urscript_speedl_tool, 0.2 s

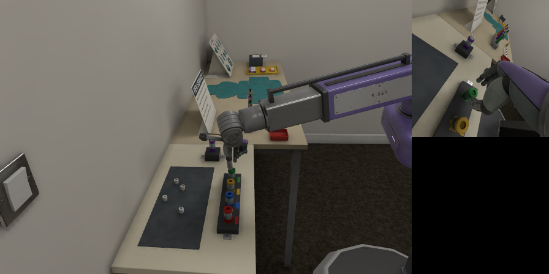R 55 584 926, 0 100 0, 22 0 98, 40, tips 15 20 122, 23 75 123, 6 75 123, -9 32 78, -18 32 70. Base. Camera 671, -3 46 89, 100 6 0

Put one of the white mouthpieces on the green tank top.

speedl(in_tool([0.027, -0.007, -0.002, -0.01, 0.00, -0.07]), a=5)
rq_move(162)
set_thumb([-0.001, 0.017, 0.000])
set_index([-0.001, -0.018, 0.003])
set_middle([0.000, -0.023, 0.000])
set_ring([0.000, 0.000, 0.000])
set_little([0.000, 0.000, 0.000])
set_base([0.000, 0.000, 0.00])
